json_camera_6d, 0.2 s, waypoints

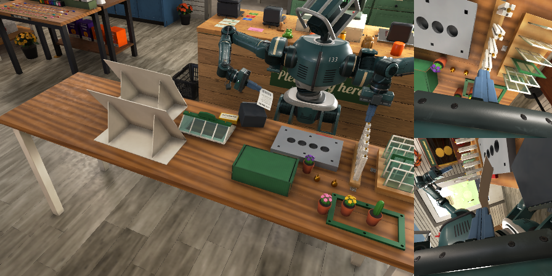R 262 -250 1574, 86 48 -18, -23 67 71, 0. L 655 -79 1264, -7 87 48, 91 25 -32, 0. Base. Camera 960, 0 -79 -62
{"right": {"position": [0.262, -0.250, 1.574], "rotation": [-0.466, 0.561, -0.684, -0.228, 0.671, 0.705], "gripper": 0.000}, "left": {"position": [0.655, -0.079, 1.264], "rotation": [0.404, -0.418, 0.814, 0.912, 0.251, -0.324], "gripper": 0.000}, "base": [0.000, 0.000, 0.000]}

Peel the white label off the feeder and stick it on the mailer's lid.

{"right": {"position": [0.261, -0.249, 1.574], "rotation": [-0.468, 0.553, -0.689, -0.222, 0.681, 0.697], "gripper": 0.000}, "left": {"position": [0.655, -0.078, 1.264], "rotation": [0.404, -0.418, 0.814, 0.912, 0.251, -0.324], "gripper": 0.000}, "base": [0.000, 0.000, 0.000]}
